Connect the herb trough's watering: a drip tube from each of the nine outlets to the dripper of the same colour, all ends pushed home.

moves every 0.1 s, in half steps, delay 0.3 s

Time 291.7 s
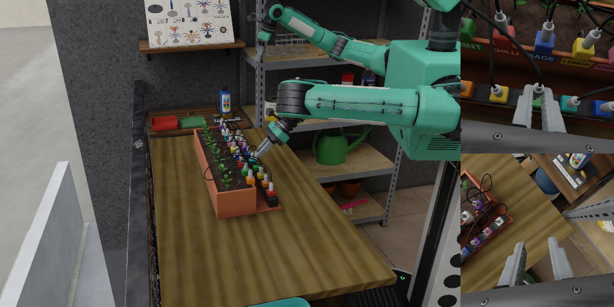C526 R529594667472595513529495595030e623585682 L523660567432572484478501598012e545581491

hold
L504506496
L506514496
L504516498
L502512500
L502510498
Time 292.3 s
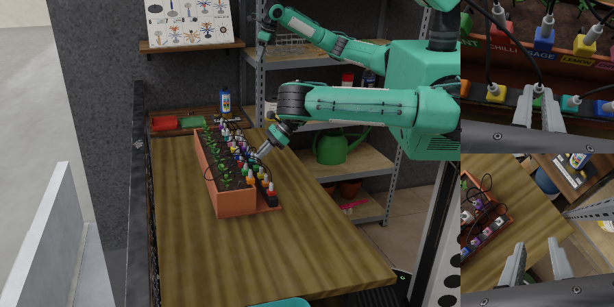C526 R529594667472595513529495595030e623585682 L523662567431571484478501598012e545583492

L502514498e502506506
L502516498
L504522498
L504530496
L502538496
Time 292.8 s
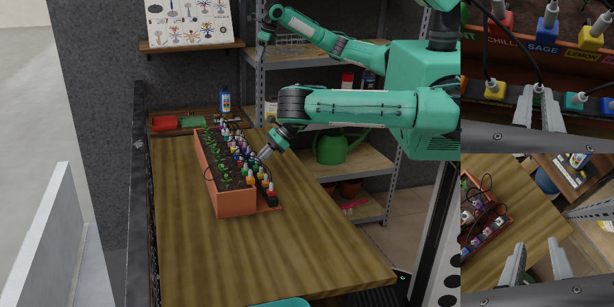C526 R529594667472595513529495595030e623585682 L523666567431571484478501598012e546585493

L502532496
L502528496
L502514498
L502498498
L502494498e498492494
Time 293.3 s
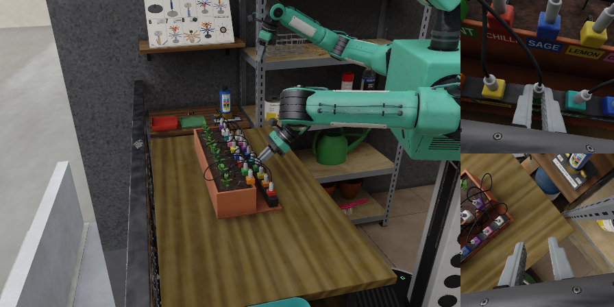C526 R530593666472595514529495595030e623585682 L523668567429568484478500597012e546587494

Re502496500 Le500492502
hold
hold
L504496498500500502518
L504498498
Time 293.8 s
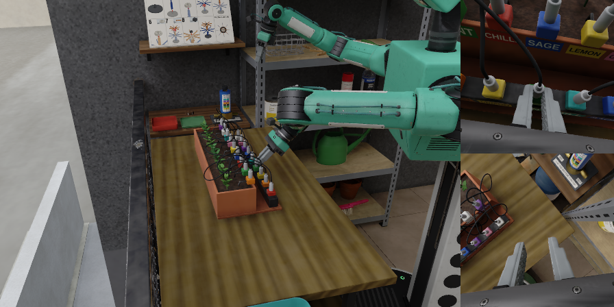C526 R528594667473595513529495595030e623585682 L523668567432571484478501598012e546586493

hold
hold
hold
hold
hold
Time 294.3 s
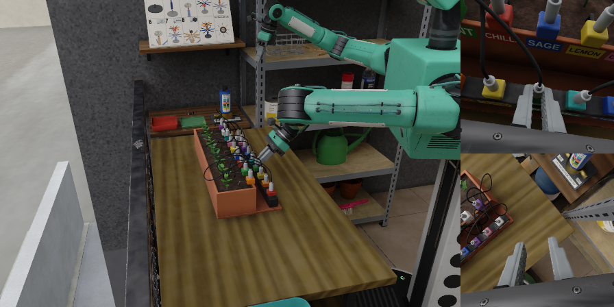C526 R529594667473595513529495595030e623584682 L523668567431571484478501598014e546586494

hold
L518474503502500498500
L533446506502500496500
Re494502498 L534416497502502494500e495450486
L523398486499504492500e492438473
L508386477499504490500e491432459
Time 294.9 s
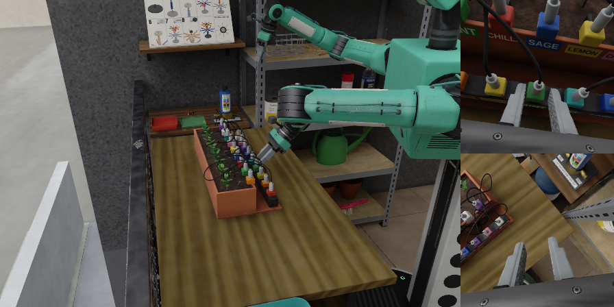C526 R529594667473595513529495595030e623584682 L525664568432571485478500598030e546585494

L500386472501502490500e492432450
L497394460501502490500e493438440
L494402444501504490500e494446426
L488424423499504490500e495456406
L485444403499504490500e498466394
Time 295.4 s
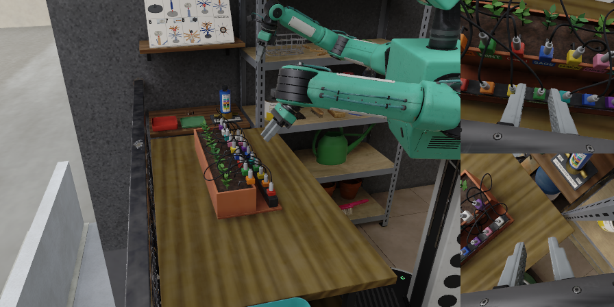C526 R529594667473595513529495595030e624584682 L529638563437577487481501598030e544569485

L484460391501502490500e501480382
L483464387501502490500e509484377
L483468387499504490500e517486378
L484470391499504490500e523492384
L484468391501502490500e531494383
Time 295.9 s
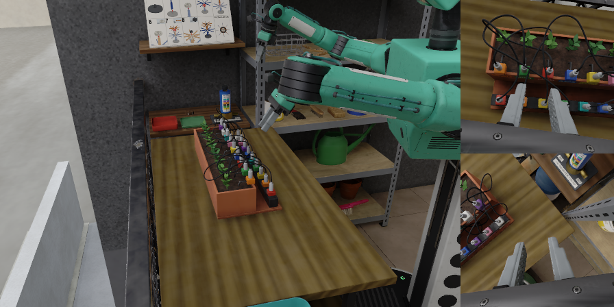C526 R529594667472595513529495595030e623584682 L525622541444582489484502599030e543558459

L484468389501502490500e539494385
L483468387499504492500e546496388
L484468389499504492500e550502394
L484468389501504490500e555506402
L484468389501502490500e559508405
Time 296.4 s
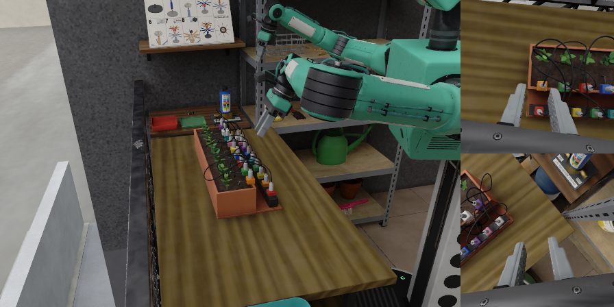C526 R529594667472595513529495595030e624584682 L520613512451587492488503599030e550555426

L484468389499502490500e560510415
L484468389499504490500e560510425
L482468389501504490500e561512431
L484468389501504490500e560512439
L484468389499502490500e556514446
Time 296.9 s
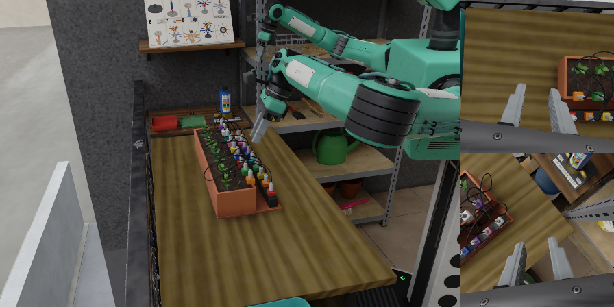C526 R529594667472595513529495595030e624584682 L515605483459591494492503600030e566556400

L484468391499502492500e551512456
L484470397499502492500e545512462
L485472407500502494500e536512471
L489480431500502496500e525504482
L495488458e513502491
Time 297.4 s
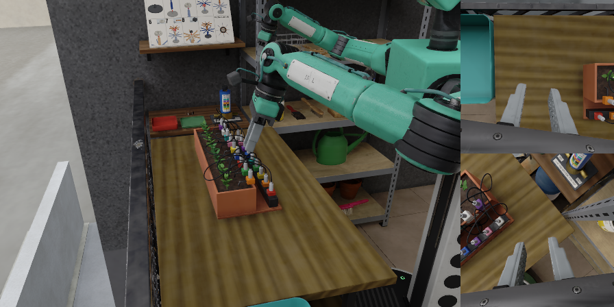C526 R529594667472595513529495595030e624584682 L510597455467594496495503600030e582559383

L499492482
hold
L502498500
hold
hold
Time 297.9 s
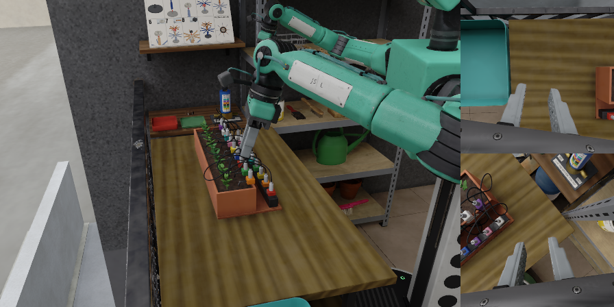C526 R529594667472595513529495595030e624584682 L507594442470595496497503600030e589561378

hold
hold
hold
hold
hold
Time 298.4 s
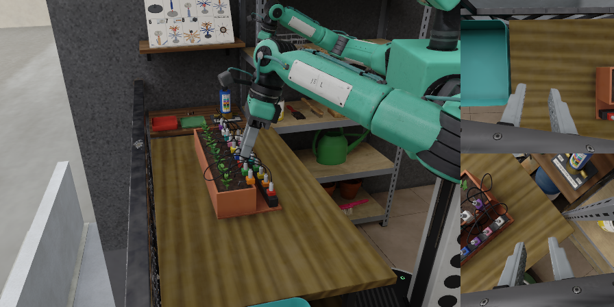C526 R529594667472595513529495595030e624584682 L507594442469595496497503600030e589561378

hold
hold
hold
hold
hold
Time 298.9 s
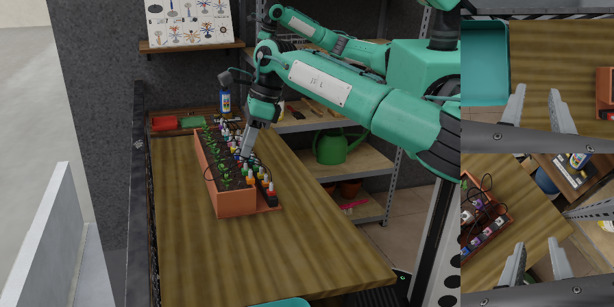C526 R529594667472595513529495595030e624584682 L507594442469595496497503600030e589561378

done
